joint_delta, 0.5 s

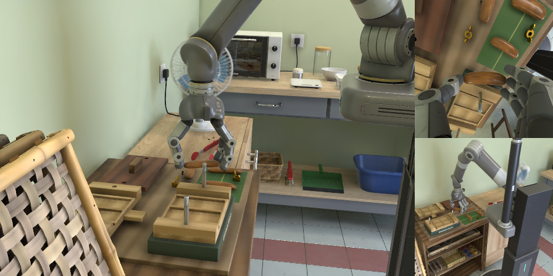R joints -57 43 -36 113 28 44 135, 495 222 125, -1 -1 -100, -88 -47 2, 94, tips 0 -57 176, 30 51 178, 0 61 178, -30 51 178. Torso joints 887. Base. Camera 185 1345 545, 24 -92 -30, -96 -26 3

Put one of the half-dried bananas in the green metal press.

R522415600483303517134485t500507500m500490500r500500499 B500500500
